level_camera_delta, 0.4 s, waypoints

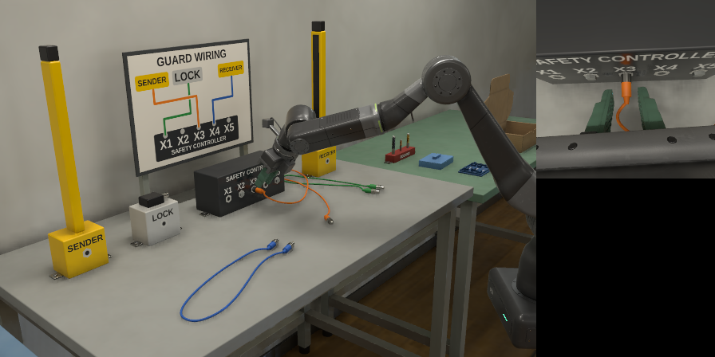R -29 492 1479, -45 81 38, 64 0 77, 29. Base. Camera 569, -1 31 95, 100 3 0

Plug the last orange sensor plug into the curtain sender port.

R538481473502450505500 B500500500
